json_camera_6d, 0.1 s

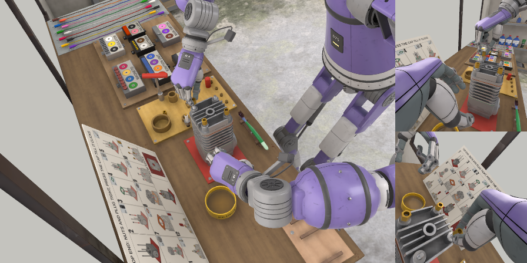R -13 -89 883, 9 62 78, -50 71 -50, 1, tips 15 35 124, 16 57 125, 7 45 63, -10 43 55. L 89 70 781, 24 -3 97, 92 34 -21, 49, tips 15 -15 124, 24 -78 126, 6 -79 125, -10 -41 66. Base. Camera 891, -11 -59 -80
{"right": {"position": [-0.013, -0.089, 0.883], "rotation": [0.860, 0.349, -0.373, -0.502, 0.707, -0.497], "gripper": 0.001, "thumb": [0.015, 0.035, 0.124], "index": [0.016, 0.057, 0.125], "middle": [0.007, 0.045, 0.063], "ring": [-0.010, 0.043, 0.055]}, "left": {"position": [0.089, 0.070, 0.781], "rotation": [0.325, -0.939, -0.111, 0.916, 0.341, -0.211], "gripper": 0.049, "thumb": [0.015, -0.015, 0.124], "index": [0.024, -0.078, 0.126], "middle": [0.006, -0.079, 0.125], "ring": [-0.010, -0.041, 0.066]}, "base": [0.000, 0.000, 0.000]}

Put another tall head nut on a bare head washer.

{"right": {"position": [-0.014, -0.086, 0.884], "rotation": [0.862, 0.347, -0.371, -0.500, 0.707, -0.501], "gripper": 0.000, "thumb": [0.017, 0.051, 0.118], "index": [0.019, 0.040, 0.118], "middle": [0.007, 0.044, 0.064], "ring": [-0.010, 0.042, 0.056]}, "left": {"position": [0.089, 0.070, 0.781], "rotation": [0.325, -0.939, -0.111, 0.916, 0.342, -0.210], "gripper": 0.049, "thumb": [0.015, -0.014, 0.124], "index": [0.024, -0.078, 0.126], "middle": [0.006, -0.079, 0.126], "ring": [-0.010, -0.041, 0.065]}, "base": [0.000, 0.000, 0.000]}
